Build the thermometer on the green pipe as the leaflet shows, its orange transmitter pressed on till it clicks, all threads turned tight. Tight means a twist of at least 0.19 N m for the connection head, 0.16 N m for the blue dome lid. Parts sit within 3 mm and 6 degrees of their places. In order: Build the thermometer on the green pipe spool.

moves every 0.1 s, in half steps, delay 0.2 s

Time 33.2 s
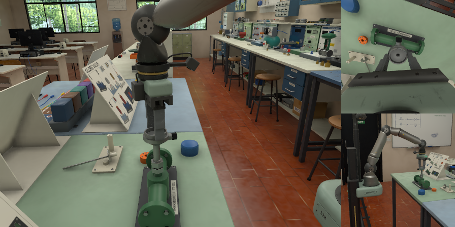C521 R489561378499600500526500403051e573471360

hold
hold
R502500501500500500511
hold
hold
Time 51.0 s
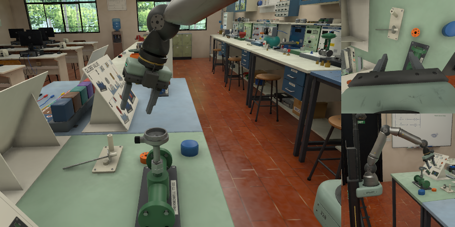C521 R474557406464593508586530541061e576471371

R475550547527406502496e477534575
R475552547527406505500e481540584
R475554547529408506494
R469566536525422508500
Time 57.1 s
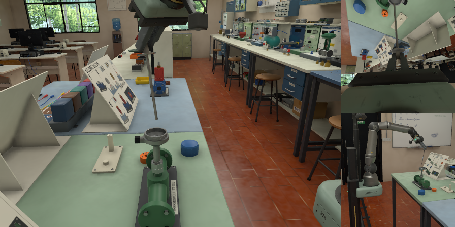C521 R485513386451570552427500432011e601464360

R508520478509472513500
R503530487505484507500
R501532496500494503500e502500489
R500522500
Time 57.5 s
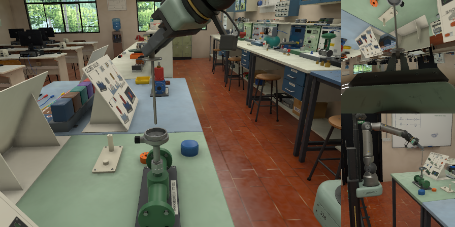C521 R487516380432559543447500415011e615463352

R500510500500500500500
R500504500
R500502500
hold
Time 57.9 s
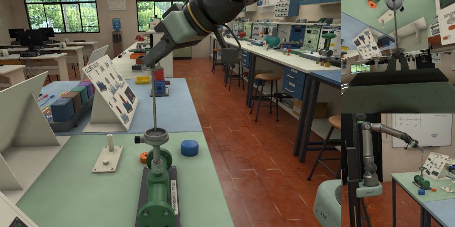C521 R487520380431559542448500415011e615463350

hold
R500504500
R500510500502500501500
R500512500
R500512500
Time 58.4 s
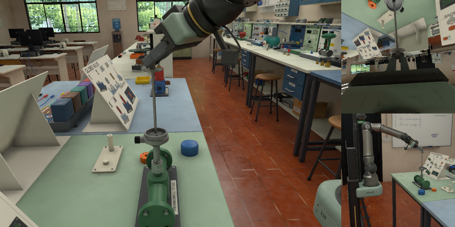C521 R487521380431559542448500415011e615463351

R500510500
R500510500
hold
hold
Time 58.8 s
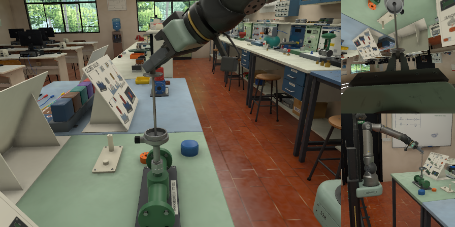C521 R487523380431558542448500415011e615463351

R500500500
hold
R500504500
R500520500
R500542500
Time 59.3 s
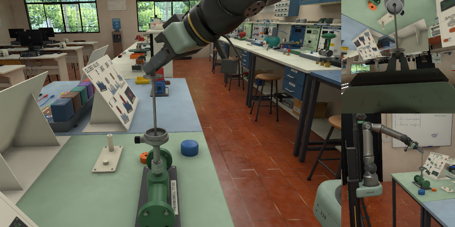C521 R487524380431558542448500415011e614463351

R499558502
R500566500
R500570500
R500570500
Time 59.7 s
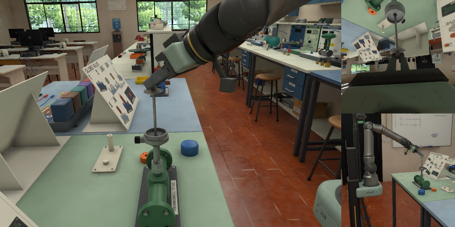C521 R487534380430558542448500415011e611463352

R500570500
R500568500
R500556500
R500542500
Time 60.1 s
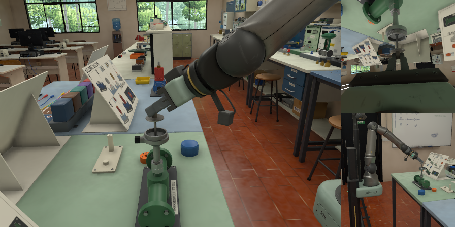C521 R487549380431558543448500415011e603463358

R502528501
R500518500
R500508500
R500504500
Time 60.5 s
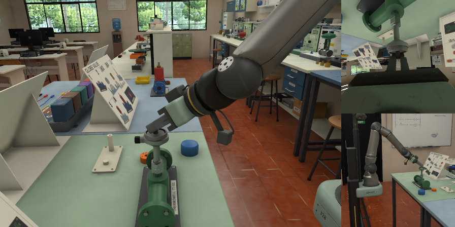C521 R487558380430558542448500415011e596464363

hold
hold
R500502500500500500510
hold
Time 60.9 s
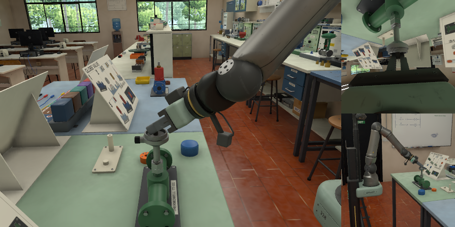C521 R487558380430558543448500415011e595464364

hold
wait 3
R500478500500500500503
R500460503494502500512
R500464516475518507500
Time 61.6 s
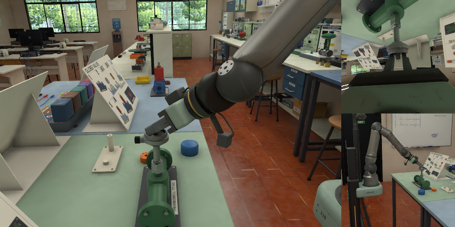C521 R487559380430558543448500415021e595464364

R497486531453536512506
R493508542437550514500
R493522544430560516506
R494530547430566516500
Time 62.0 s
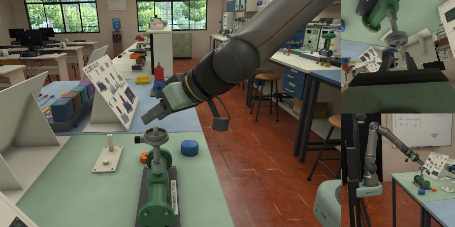C521 R487553383433562541437482424039e600464361

R495528546432568515506
R495528546436570513500
R495530546437574512507e471512549
R495530546440576509500
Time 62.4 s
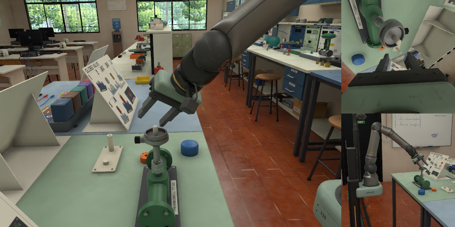C521 R486558393443575534418446481051e595465368

R496528547442578508506
R496528544445580505500
R496528544449582504506
R495528546453584502500
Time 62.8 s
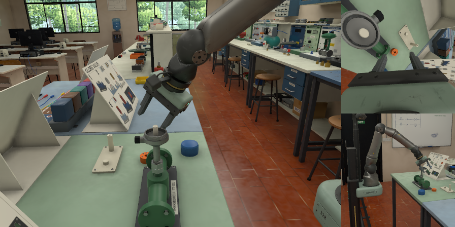C521 R484565405456586526437451560064e586469380

R496526544456584499506
R496526544459586496500
R495530546461586496500e459532538
R492548540470576495500e455536540
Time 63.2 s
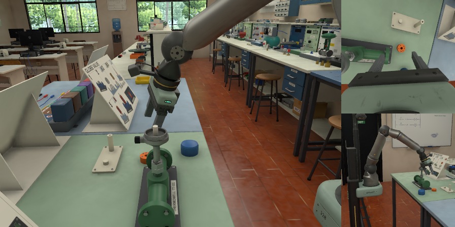C521 R483571415470594517491480598076e578474388

R490562536478562494500
R489556522488536495500
R492542509496512499500
R497524503
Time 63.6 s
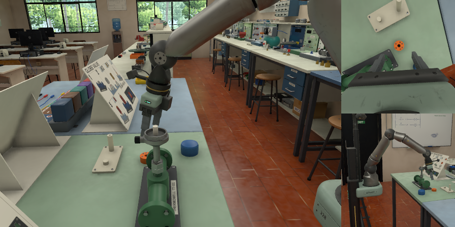C521 R482580422480598510539499592076e570480394

R499512502
hold
hold
R500500500
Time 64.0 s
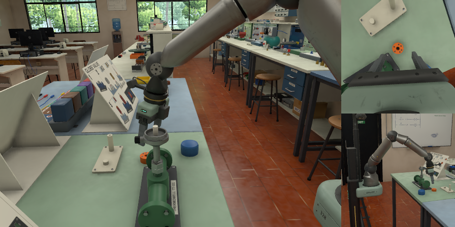C521 R481587424481598509544500590076e567483397

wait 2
R496518502500500500494
R493534502500500500489
R490548502
R492550503
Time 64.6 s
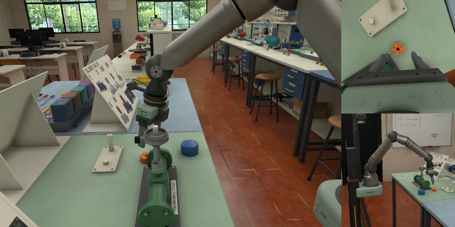C521 R480589424481598509544500590064e566484397

R493546505
R493538505500500500497
R493530502
R494526500
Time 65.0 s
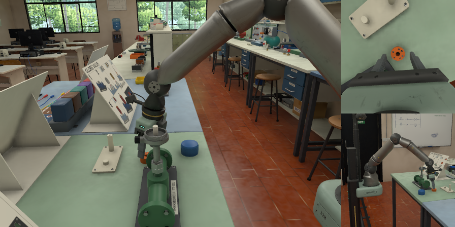C521 R478599425481598509544500590062e561489399

R497514503
hold
R500500500
R501500498500500500469
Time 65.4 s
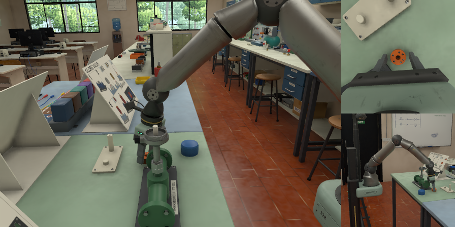C521 R477604425481598509544500590062e558492401

hold
hold
hold
hold
